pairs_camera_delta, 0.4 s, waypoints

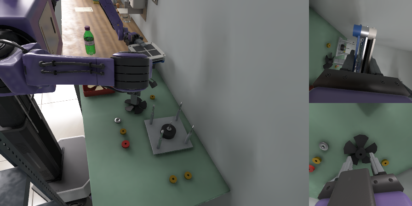R -97 -27 892, -12 69 72, 26 -68 69, 54. L -60 -306 975, 66 60 -45, 13 -69 -72, 36. Base. Camera 696, 13 -69 -71

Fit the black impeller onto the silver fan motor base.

R: position x=-5 y=+23 z=+26 rotation rx=-0.4 ry=-0.2 rz=+0.2 | L: position x=+0 y=-1 z=-1 rotation rx=-0.3 ry=+0.1 rz=-0.1 grip=-36 | base forward=+0 left=+0 turn_left=+0.0
